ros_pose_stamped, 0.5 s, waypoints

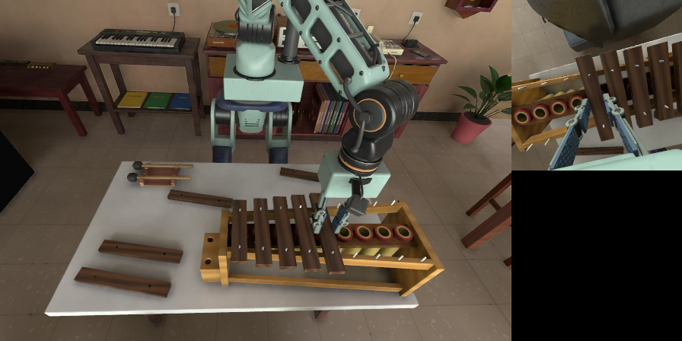R 596 146 932, 0 -1 -100, 1 -100 1, 31. Base. Camera 882 -42 1376, -71 6 -71, 3 100 5
pose: {position: {x: 0.5960, y: 0.1463, z: 0.9316}, orientation: {x: 1.000, y: 0.004, z: 0.002, w: 0.003}}
gripper: {position: 0.0310}
base: {forward: 0.0000, left: 0.0000, turn_left: 0.000}

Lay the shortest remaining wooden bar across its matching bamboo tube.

pose: {position: {x: 0.5959, y: 0.1463, z: 0.9316}, orientation: {x: 1.000, y: 0.004, z: 0.002, w: 0.002}}
gripper: {position: 0.0460}
base: {forward: -0.0001, left: 0.0001, turn_left: 0.000}
